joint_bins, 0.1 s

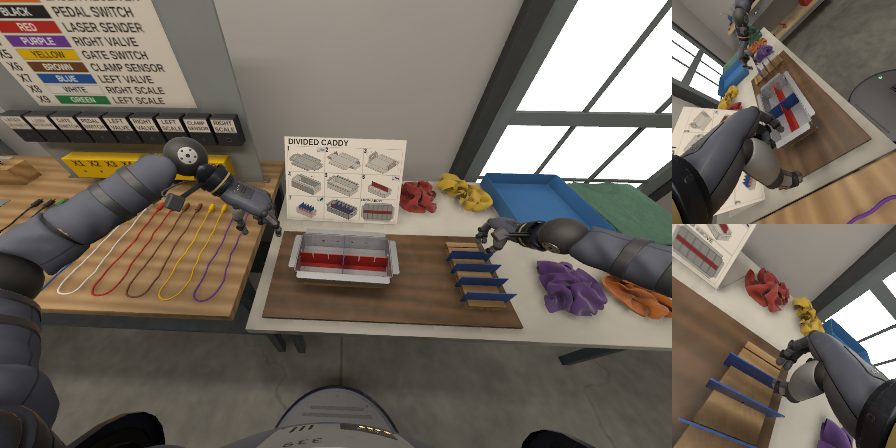R joints 86 77 -109 101 53 -33 46, 546 -424 861, 7 0 -100, 100 0 7, 21, tips 15 29 125, 23 65 125, 6 64 125, -10 40 66, -22 39 60. L joints 66 55 -62 99 107 -77 -53, 489 201 966, 0 0 -100, 4 100 0, 47, tips 15 -4 124, 15 -89 125, 7 -44 75, -10 -40 66, -21 -39 60. Torso joints 682. Base. Camera 129 2 1393, 68 2 -74, 3 -100 0

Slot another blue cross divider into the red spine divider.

127 128 128 128 127 129 128 56 128 128 128 128 128 128 128 128 128 128 128 128 128 128 128 128 128 128 128 128 128 128 126 128 128 128 128 128 128 128 128 128 128 128 128 128 128 128 128 128 128 128
